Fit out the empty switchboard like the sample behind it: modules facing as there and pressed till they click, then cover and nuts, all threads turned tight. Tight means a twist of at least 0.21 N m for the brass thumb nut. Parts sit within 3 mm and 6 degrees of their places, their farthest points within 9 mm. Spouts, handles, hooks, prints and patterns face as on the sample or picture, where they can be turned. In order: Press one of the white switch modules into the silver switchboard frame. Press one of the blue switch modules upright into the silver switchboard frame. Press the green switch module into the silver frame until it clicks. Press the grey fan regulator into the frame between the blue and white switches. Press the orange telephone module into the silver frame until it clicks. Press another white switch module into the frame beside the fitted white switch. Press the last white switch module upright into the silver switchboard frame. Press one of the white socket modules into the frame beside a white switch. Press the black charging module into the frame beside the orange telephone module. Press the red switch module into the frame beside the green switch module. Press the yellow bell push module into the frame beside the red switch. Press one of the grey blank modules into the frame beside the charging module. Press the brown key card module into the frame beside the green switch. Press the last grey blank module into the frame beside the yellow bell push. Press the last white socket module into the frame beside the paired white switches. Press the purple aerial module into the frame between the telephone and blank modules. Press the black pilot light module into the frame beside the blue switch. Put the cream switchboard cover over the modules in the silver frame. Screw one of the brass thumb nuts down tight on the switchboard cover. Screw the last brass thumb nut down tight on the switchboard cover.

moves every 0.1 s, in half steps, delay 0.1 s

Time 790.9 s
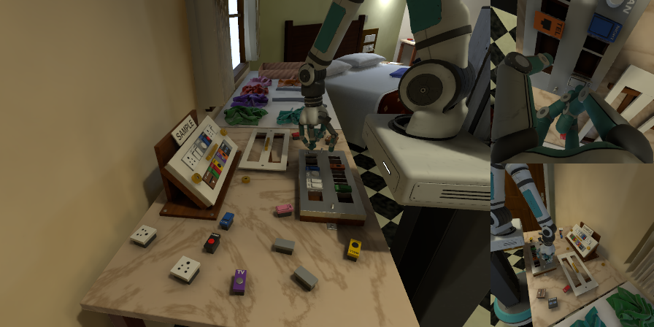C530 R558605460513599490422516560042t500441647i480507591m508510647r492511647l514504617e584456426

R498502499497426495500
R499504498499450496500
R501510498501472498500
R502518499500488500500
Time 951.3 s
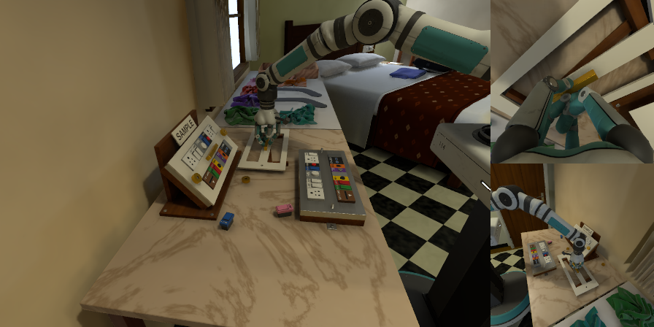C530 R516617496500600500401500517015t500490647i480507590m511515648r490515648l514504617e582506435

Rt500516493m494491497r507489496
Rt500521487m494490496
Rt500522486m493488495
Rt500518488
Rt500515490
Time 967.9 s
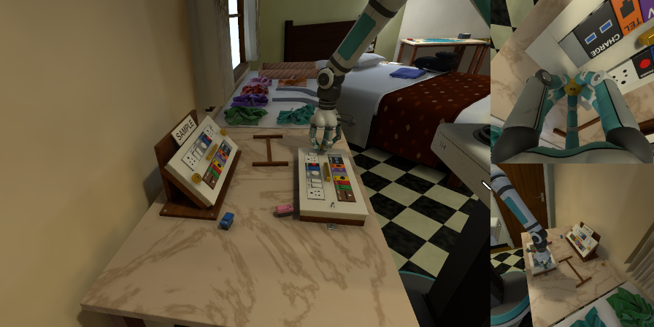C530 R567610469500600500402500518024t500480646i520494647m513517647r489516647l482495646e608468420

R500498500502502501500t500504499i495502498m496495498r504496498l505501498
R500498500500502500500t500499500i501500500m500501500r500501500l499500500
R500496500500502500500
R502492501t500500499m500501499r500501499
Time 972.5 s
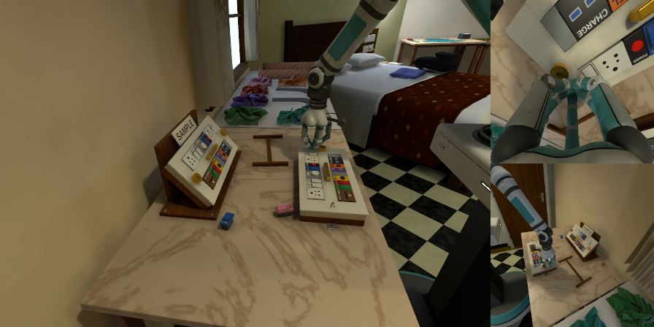C530 R559609471500600500402500518006t500490644i510498645m507510645r493509646l490498644e605470420

R538502521t500508495i487503491r509486489
R538500504t500508495i488503492m492488491r508487490l512504493
R540498490i489503493r508488491
R539498479t500505497i493502496m494491494r507491494l508503496
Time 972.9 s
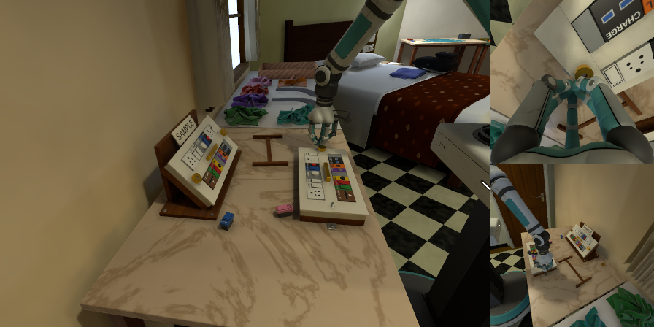C530 R567609476500600500402500518004t500491644i508498643m506509644r495508645l492498643e608469423

R536500473t500498500i502499501m500499500r502498499l498500501
R523500463t500496502i506498503m504501502r499502501l494498503
R504498455t500498501i503500501m503500501r501499499l497500501
R492500454t500501499i499501499m502499500r503497498l500501499
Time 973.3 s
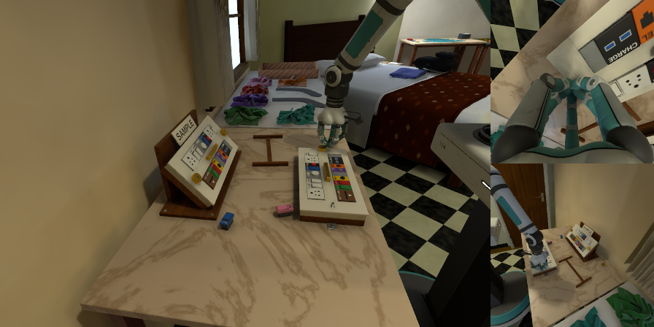C530 R574609471500600500402500518007t500487645i511497645m505509644r492509646l489496645e611466420

R486500459t500507496i491504495m498496497r508491494l508503495
R473500470t500511494i484506490m493489492r513488490l515506490
R461500483t500509496i487505492m494491494r510491492l511506493
R458500493t500501500i497501499m500499500r504499499l501503499
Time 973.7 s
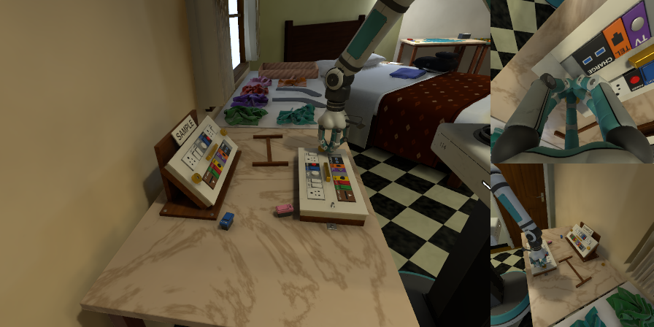C530 R571609462500600501402500518003t500489644i510497644m505507643r494506644l490495644e610465416

R458498501t500499500i500501500m502501501r501501500l498502500
R466498518t500499500
R472498534
R481498540l497502501
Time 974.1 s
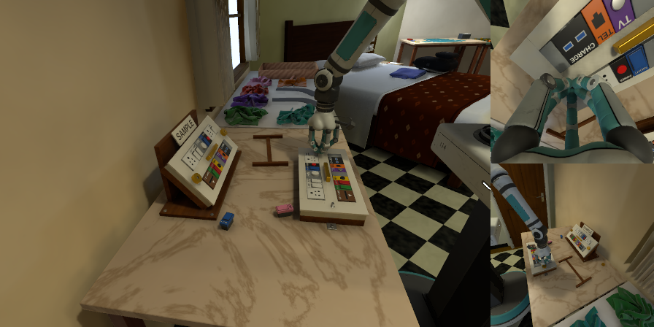C530 R562609462501600500402501518007t500488645i511497646m507509645r494508645l490495643e606467416

R491500541
R507500541t500503498i492503495m495493496r505493495l506503497
R524502535t500509495i485505490m491487491r510487490l514505492
R533500530t500509495i484505489m490486490r510486489l516505491
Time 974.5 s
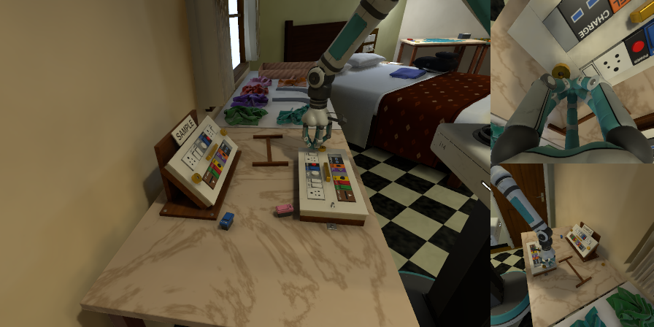C530 R559609471500600500402500518005t500490644i511497645m507510645r494508645l488497644e605470420

R535500522m491487490
R540498505t500506497i487503492m493488492r508489491l513504493
R542496489t500507496i486504491m492487491r509488490l514505491
R546496482m492488491
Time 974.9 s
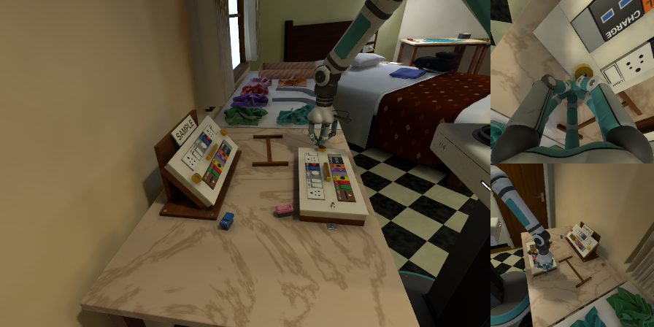C530 R567609476500600500402500518002t500492643i509498644m506509644r495507645l490497644e608469422

R544496483t500507496i487503492m492489492r508489491l513504492
R526486488t500506496i488503492m493490492
R506478493t500506497i488503493m493490493r507490492l512504493
R499484498t500500499i496501498m498497498r502497498l503501498
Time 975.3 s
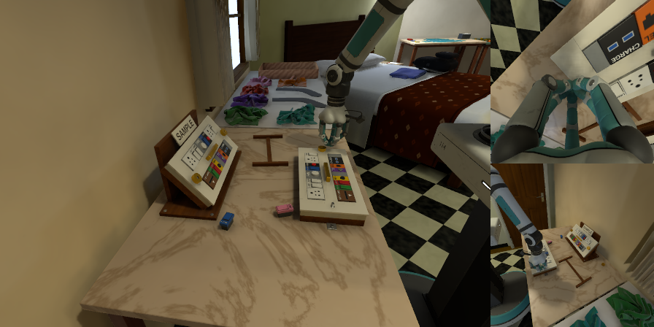C530 R575608472500600500402500518002t500491644i509498644m506508644r495507645l490497644e612466420

Rt500498501i500501500m501500500r499500500l500501500
Rt500496502i504499502m503502502r496504502l496499502
Rt500497502
R499498498500494500500t500495501i505499501m503503501r496504501l496499501
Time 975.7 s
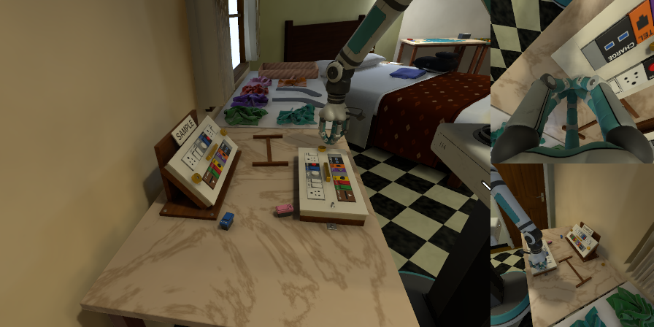C530 R575606472500600500402500517008t500488645i512497646m508510645r493509646l488496645e613465419

R493498496500468500500t500493500i506498500m504505500r496506500l494498500
R486498492500436500500t500491500i509497500m505508500r495508500l491497500
R480498488499412502500t500490500i510496500m506509500r494509500l490497500
R478498488499398502500t500492501i509497501m505507501r495507501l492497501
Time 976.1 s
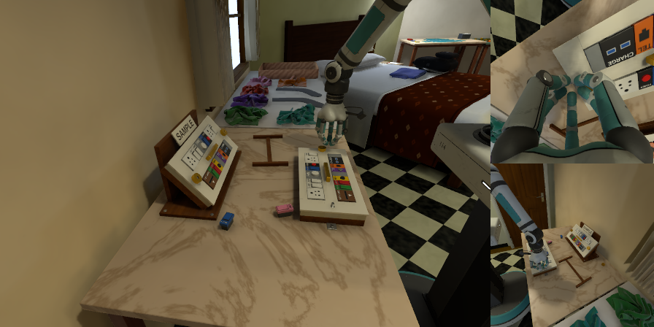C530 R573606471500600500400500492022t500481646i518495646m512515646r489515646l482494646e612465419

R478500488500394500500i505498501
R478502488500392500500i502499500r499502500
R486504492500394500500l499500500
R493506496500396500500m500501500
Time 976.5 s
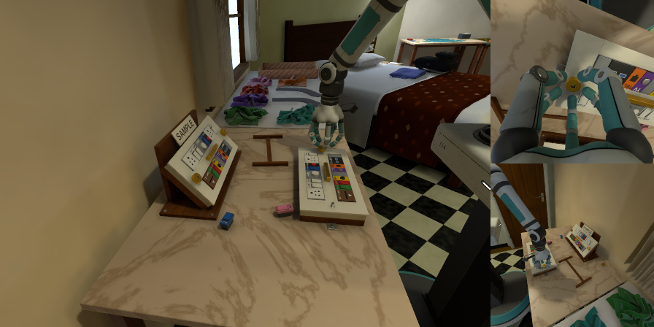C530 R568606469500600500437500423038t500473647i526492647m516521647r484521647l474491647e610466418

R499508498500400500500
R501512498499404502500
R501512498499424502500
R502510501502448501500
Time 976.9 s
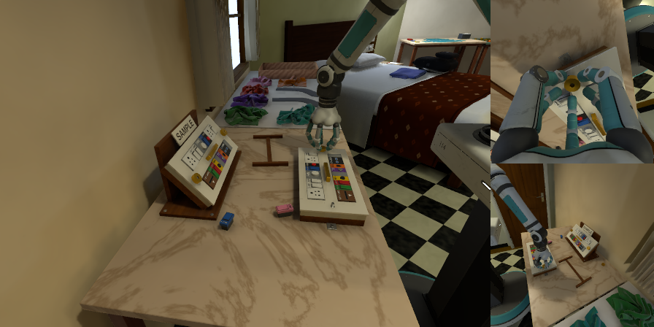C530 R566608468500600499509499400038t500473647i526492647m516522647r484522647l474492646e608467419

R502506499502472501500
R502502499500490500500
hold
hold
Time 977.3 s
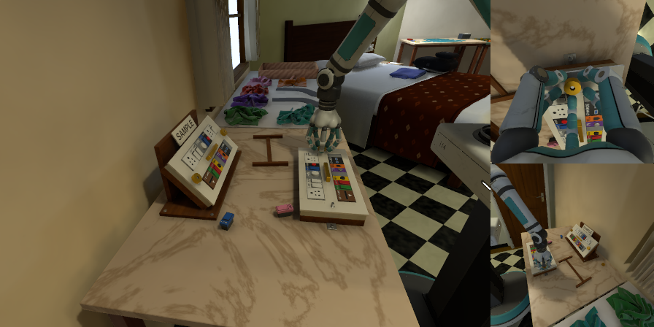C530 R566610468500600500534500406038t500473647i526492647m516522647r484522647l474492646e607468420

R502498499500502500500t500502500i499500500m499498500r501499500l501500500
Rt500506500i495501500m497496500r503496500l504501500
R501498498500504500500m497495500
Rt500506500i495502500m497495500r503496500l505502500
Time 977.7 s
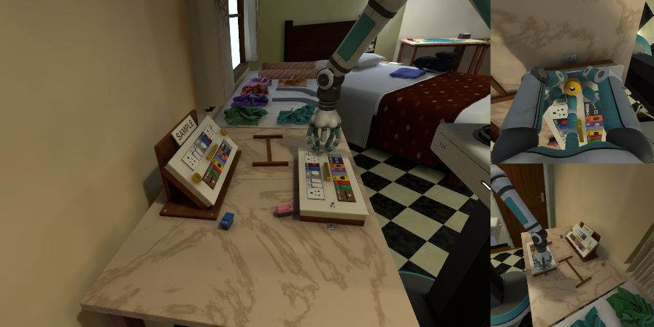C530 R566610468500600500533500406035t500475647i525492647m515521647r485521647l475492647e607468420

R502500501500508500500t500506500i495502500m496495500r503496500l505502500
R502500499500516500500t500501500i495502500m499499500r503496500l505502500
R502500499500538500500t500500499i500500499r500500499l505501500
R502500499500560500500t500507497i493502497m495493496r504495497l505501497
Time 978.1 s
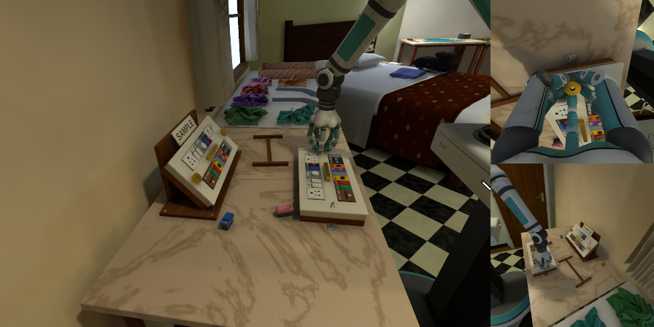C530 R566610468500600500526500403027t500479648i520493648m513518648r487518648l480494647e607468420

R502500499500572500500t500514494i485505492m489486491r509488492l513504492
R502500499500574500500t500519491i478508487m485480486r513481487l520507487
R502498499500572500500t500518490i477508486m485479485r514481486l521507487
R501498498500572500500i478508486l521506487
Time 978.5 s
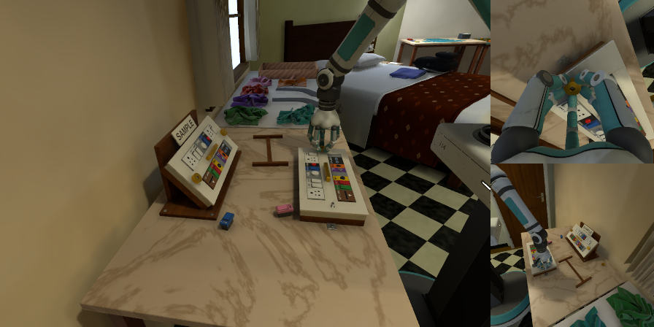C530 R566610468500600500475500403024t500481647i519494647m512517647r488517646l481494646e607468420

R501498498502572501500
R501498498502572501500
R501498498499572502500
R501498498499572502500
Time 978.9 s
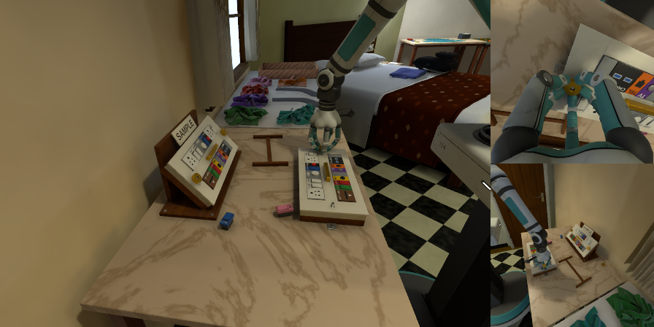C530 R567610468500600500428500431024t500481647i519494646m512516647r488516646l481494646e607468420

R501498498500574500500
R501498498500574500500
R501498498500572500500
R501498498500572500500
